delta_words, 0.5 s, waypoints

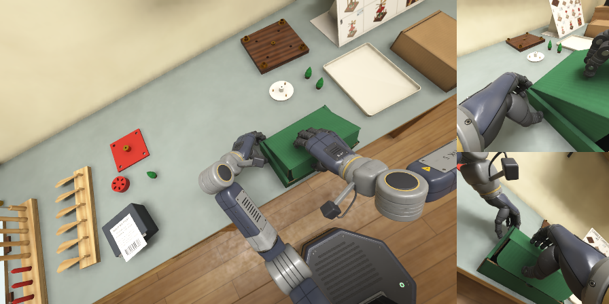R 115 556 193, -17 95 27, -51 -32 80, 56, tips 14 9 124, 21 79 125, 4 80 125, -13 80 122, -27 82 109. L 3 635 241, 53 85 5, 3 5 -100, 51, tips 15 -15 124, 21 -82 125, 4 -79 125, -13 -80 122, -27 -81 109. Base. Camera 1484, -17 92 35, 98 18 0

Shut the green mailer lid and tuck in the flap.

R down 21 tipaway 0 close 17t502512499i500499501m500500500r500500500l500501500 L right 1 down 1 near 1 tipaway 0 close 3t500500500i501507500m500499500r500499500 B500500500
